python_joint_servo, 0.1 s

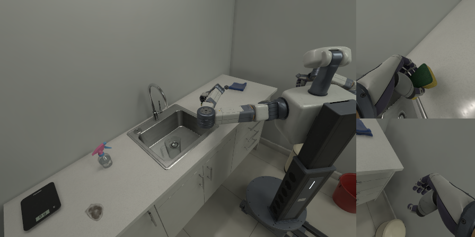R joints 58 58 -44 139 44 -106 71, 469 -250 1043, 15 -4 -99, 96 -24 15, 42, tips 15 18 124, 21 75 125, 4 75 125, -12 76 122, -28 77 110. L joints 63 96 -63 125 49 -63 66, 479 473 1017, 18 8 -98, -89 -42 -19, 47, tips 16 -13 125, 21 -75 125, 4 -74 126, -13 -70 122, -28 -70 109. Torso joints 679. Camera -648 694 1755, 79 2 -61, -6 -99 -12
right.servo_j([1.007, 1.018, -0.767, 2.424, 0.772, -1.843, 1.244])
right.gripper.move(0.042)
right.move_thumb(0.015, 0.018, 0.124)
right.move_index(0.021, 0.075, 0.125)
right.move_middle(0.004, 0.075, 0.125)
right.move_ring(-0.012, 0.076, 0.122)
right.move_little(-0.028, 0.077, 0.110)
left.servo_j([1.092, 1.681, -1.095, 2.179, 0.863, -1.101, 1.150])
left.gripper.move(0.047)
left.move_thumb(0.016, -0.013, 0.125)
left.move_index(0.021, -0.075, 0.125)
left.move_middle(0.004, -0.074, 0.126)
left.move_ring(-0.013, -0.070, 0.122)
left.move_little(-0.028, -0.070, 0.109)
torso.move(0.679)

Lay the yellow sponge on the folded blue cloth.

right.servo_j([1.006, 1.020, -0.766, 2.424, 0.773, -1.840, 1.244])
right.move_little(-0.028, 0.078, 0.110)
left.servo_j([1.101, 1.471, -1.053, 2.116, 0.835, -1.161, 1.078])
left.gripper.move(0.031)
left.move_thumb(0.015, -0.020, 0.125)
left.move_index(0.021, -0.072, 0.126)
left.move_middle(0.004, -0.072, 0.125)
left.move_ring(-0.013, -0.068, 0.122)
left.move_little(-0.027, -0.070, 0.109)
